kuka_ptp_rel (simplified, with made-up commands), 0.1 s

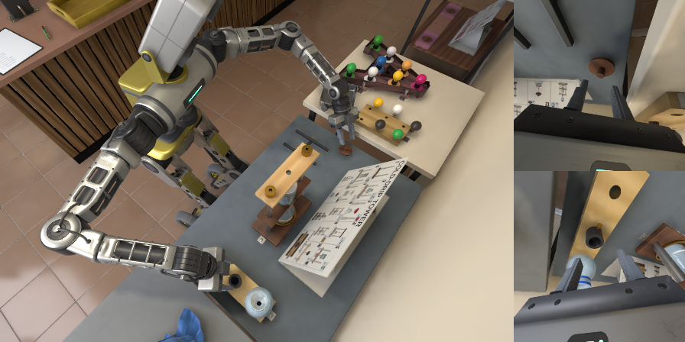R joints 113 87 -121 107 91 -59 -6, 434 -407 854, 35 16 -92, -41 91 0, 64. L joints 78 52 -95 78 92 -40 -11, 600 270 792, 48 -32 -82, 56 83 0, 41. Torso joints 332. Base. Camera 586 -487 1729, -23 43 -87, 90 44 -2

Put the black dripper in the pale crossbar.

R: PTP_REL {A1 -0.94, A2 -0.02, A3 -0.41, A4 -0.65, A5 0.67, A6 1.84, A7 -1.39}
